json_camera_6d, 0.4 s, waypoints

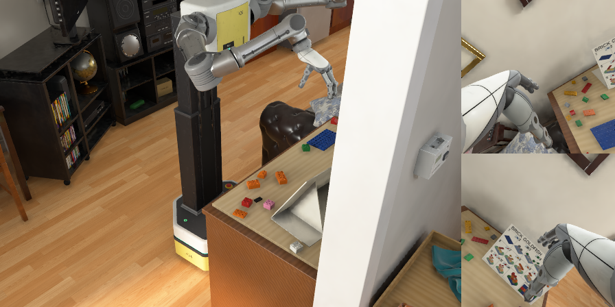R 303 -227 1607, 1 82 57, 78 35 -52, 104, tips 9 -10 133, 25 112 135, 7 113 135, -11 113 131. L 569 -501 1920, 1 82 57, -78 -35 52, 104, tips 9 10 133, 26 -112 135, 6 -113 135, -11 -44 71. Base. Camera 1187, -2 -82 -57
{"right": {"position": [0.303, -0.227, 1.607], "rotation": [0.624, -0.452, 0.637, 0.781, 0.347, -0.519], "gripper": 0.104, "thumb": [0.009, -0.010, 0.133], "index": [0.025, 0.112, 0.135], "middle": [0.007, 0.113, 0.135], "ring": [-0.011, 0.113, 0.131]}, "left": {"position": [0.569, -0.501, 1.920], "rotation": [-0.625, 0.452, -0.637, -0.781, -0.347, 0.520], "gripper": 0.104, "thumb": [0.009, 0.010, 0.133], "index": [0.026, -0.112, 0.135], "middle": [0.006, -0.113, 0.135], "ring": [-0.011, -0.044, 0.071]}, "base": [0.000, 0.000, 0.000]}

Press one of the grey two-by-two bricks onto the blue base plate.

{"right": {"position": [0.304, -0.230, 1.609], "rotation": [0.625, -0.450, 0.639, 0.781, 0.346, -0.520], "gripper": 0.104, "thumb": [0.009, -0.010, 0.133], "index": [0.025, 0.112, 0.135], "middle": [0.007, 0.113, 0.135], "ring": [-0.011, 0.113, 0.131]}, "left": {"position": [0.571, -0.503, 1.922], "rotation": [-0.625, 0.450, -0.638, -0.781, -0.346, 0.520], "gripper": 0.104, "thumb": [0.009, 0.010, 0.133], "index": [0.026, -0.112, 0.135], "middle": [0.006, -0.113, 0.135], "ring": [-0.011, -0.044, 0.072]}, "base": [0.005, -0.012, -0.052]}
